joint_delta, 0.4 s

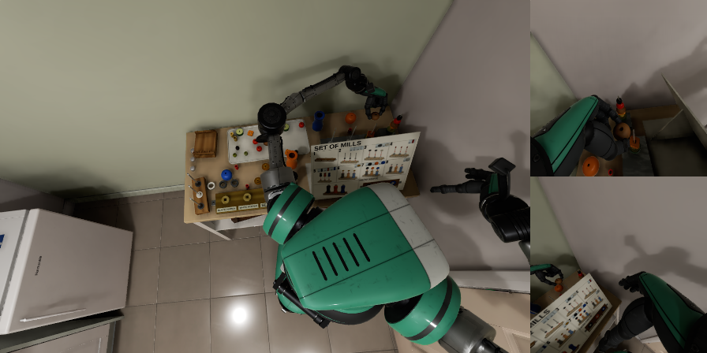R joints 23 133 38 129 130 -65 99, 328 -108 439, 16 52 -84, 87 -47 -13, 96, tips 15 -12 123, 21 106 124, 4 106 125, -13 107 122, -28 104 102. L joints 110 49 -105 75 133 -57 -9, 586 165 217, -26 -38 -89, -83 55 0, 17, tips 15 -24 125, 15 -69 125, 6 -43 69, -10 -41 61, -21 -40 56. Torso joints 275. Base. Camera -104 110 1070, 24 28 -93, 59 -80 -9

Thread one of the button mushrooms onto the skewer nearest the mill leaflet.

R500499500500500500500500t500500500 L504505497530488516522485t502494499i500506499m500500501r500500500l500500499 B500500500
